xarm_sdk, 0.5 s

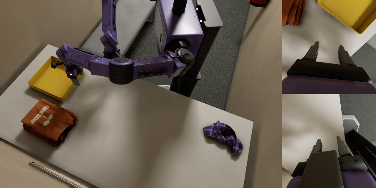R 393 63 171, 0 0 -100, -56 -83 1, 50. L 593 145 181, 0 0 -100, -15 -99 0, 62. Base. Camera 311 779 1093, -6 -49 -87, -100 8 2
right.set_servo_cartesian([393.1, 63.0, 170.7, 179.6, 0.1, -34.2])
right.set_gripper_position(452)
left.set_servo_cartesian([592.5, 144.8, 181.3, 179.8, 0.2, -8.8])
left.set_gripper_position(564)
base.move(0.0, 0.0, 0.0)

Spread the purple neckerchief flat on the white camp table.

right.set_servo_cartesian([391.9, 63.3, 171.2, 179.7, 0.0, -34.2])
left.set_servo_cartesian([591.1, 145.2, 182.5, 179.8, 0.1, -8.7])
base.move(-0.6, 0.0, 15.8)
